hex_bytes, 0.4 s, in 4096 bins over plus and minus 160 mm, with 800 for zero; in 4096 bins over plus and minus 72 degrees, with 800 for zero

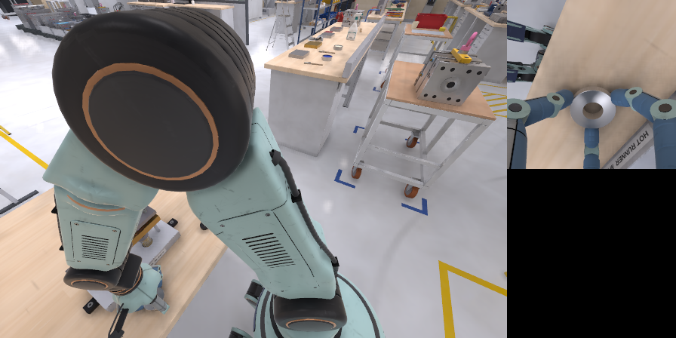R -259 593 125, -1 100 0, -86 0 50, 47, tips 0 -31 146, 28 16 146, -26 16 146. Base. Head -66 45. Camera 1467, 0 70 71, 100 0 0

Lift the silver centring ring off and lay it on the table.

80080176E80080080048C8006C28069588C47F76CB8B7804800800800800800
